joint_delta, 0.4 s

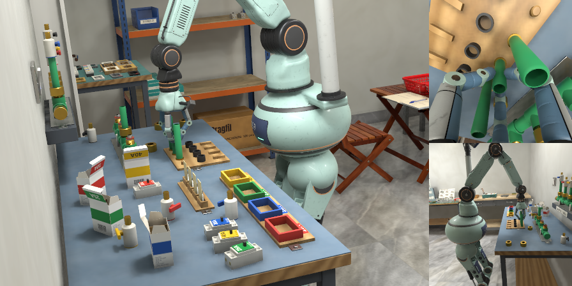R joints -14 30 120 -3 26 15, 410 101 64, 0 0 -100, 100 3 0, 14, tips 0 -17 145, 13 7 145, -13 7 145. Torso joints 319. Base. Camera 714 1767 574, -24 -92 -30, -96 27 -8

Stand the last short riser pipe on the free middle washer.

R501471498503531490486t500510496i487493493m513493493
